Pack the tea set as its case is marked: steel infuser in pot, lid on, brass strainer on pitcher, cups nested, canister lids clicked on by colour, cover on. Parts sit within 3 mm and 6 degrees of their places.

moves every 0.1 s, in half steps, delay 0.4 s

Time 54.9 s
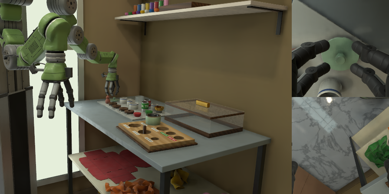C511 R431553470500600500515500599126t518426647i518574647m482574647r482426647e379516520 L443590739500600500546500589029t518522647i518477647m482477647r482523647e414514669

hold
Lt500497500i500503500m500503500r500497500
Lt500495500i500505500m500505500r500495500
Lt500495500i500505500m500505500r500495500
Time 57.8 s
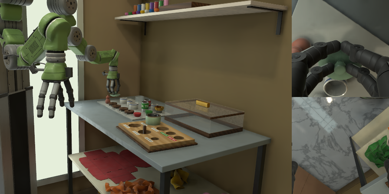C511 R431552470500600500515500599126t518426647i518574647m482574647r482426647e379516520 L446584733500600501546499589000t518506646i518493646m482485646r482515646e413516664

L541496399
L541496399
L541494399
L540494400
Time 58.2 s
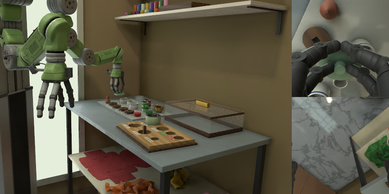C511 R431553470500600500515500599126t518426647i518574647m482574647r482426647e379516520 L455580712500600501546500589000t518506646i518493646m482485646r482515646e412521650

L542494401
L540494400
L540494400
L540494400
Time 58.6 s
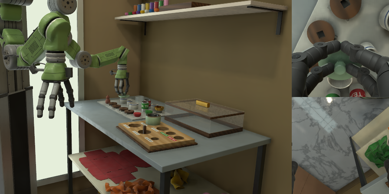C511 R431553470500600500515500599126t518426647i518574647m482574647r482426647e379516520 L466578688500600501546500589000t518506646i518493646m482485646r482515646e410524636

L540494400
L541494403
L541494403
L542494401
